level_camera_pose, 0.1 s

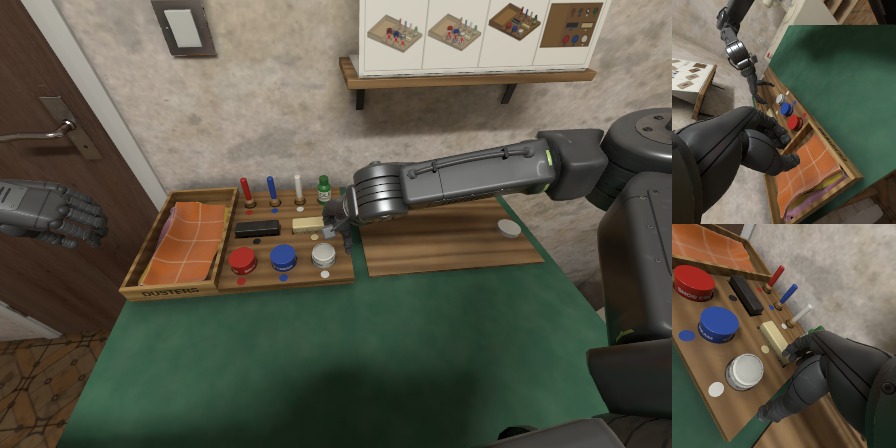R 4 410 365, 0 100 1, -47 -1 88, 73, tips 13 -3 104, 18 82 106, 4 82 105, -11 82 102, -23 82 89. L -373 296 253, -4 96 28, -99 -1 -11, 19, tips 16 -28 105, 18 -60 105, 3 -60 105, -10 -61 102, -23 -62 92. Base. Head -12 46. Camera 1298, 0 72 69, 100 0 0
R501603341500600501453499588073t500500500i500500500m500500500r500500500l500500500 L407574313496596528401499489019t500500500i500500500m500500500r500500500l500500500 B500500500 E500500

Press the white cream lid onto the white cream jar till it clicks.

R516603344500600500455500589073 L407574313496596528401499489018
